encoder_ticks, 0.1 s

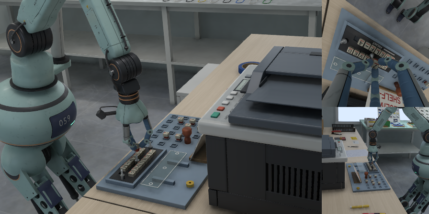R joints 17 33 111 9 30 -115, 424 -126 91, 0 4 -100, -1 100 4, 15, tips 0 -14 145, 15 8 146, -14 7 147. Torso joints 272. Base. Camera 1126 -1231 811, -44 80 -42, 89 44 -9
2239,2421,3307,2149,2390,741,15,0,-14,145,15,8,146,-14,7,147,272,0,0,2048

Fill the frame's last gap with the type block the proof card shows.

2306,2440,3290,2158,2397,666,1,0,-11,144,5,5,142,-3,4,142,272,0,0,2048
